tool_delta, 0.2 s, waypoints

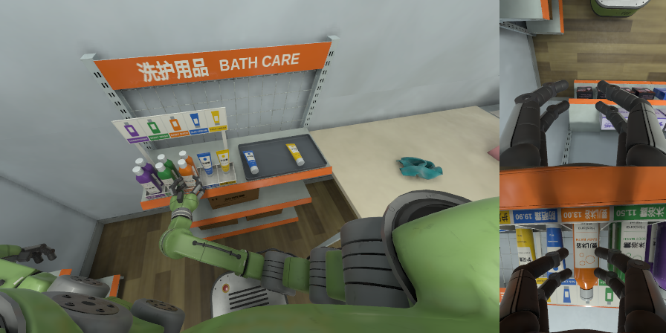R -245 578 351, -14 25 96, -99 1 -15, 38, tips 18 -28 145, 18 26 145, -18 26 145, -18 -25 145. L -633 590 49, 0 100 0, 21 0 -98, 42, tips 19 29 146, 18 -29 147, -18 -29 146, -18 29 147. Base. Camera 665, 0 80 60, 100 0 0

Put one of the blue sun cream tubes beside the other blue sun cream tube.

R502472493500514498510t500496501i500507501m500507501r500493501 L500500500t500500500i500499500m500500500r500500500 B500500500
